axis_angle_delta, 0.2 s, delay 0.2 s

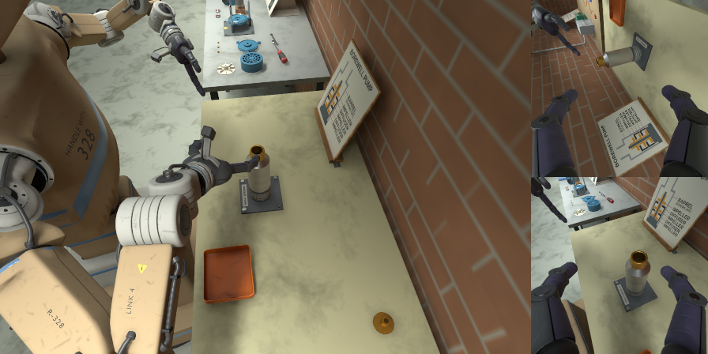R 381 -135 949, 48 73 -48, 80 -59 -10, 110, tips 0 -64 146, 0 63 147. L 373 187 924, 24 -88 -42, 0 43 -90, 110, tips 0 64 146, 0 -63 147. Base. Camera 330 -599 1443, 17 59 -79, 95 -31 -3

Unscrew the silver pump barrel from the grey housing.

right position: 1.4 0.7 -0.5; rotation: 0.20 0.81 -0.55 40.3; gripper: 9.2; thumb: 0.0 1.1 0.0; index: 0.0 -1.0 0.0
left position: 0.3 -2.5 -0.8; rotation: 0.37 -0.85 -0.38 46.2; gripper: 8.7; thumb: 0.0 -1.0 0.0; index: 0.0 1.7 0.0
base: 0.0 0.0 0.0
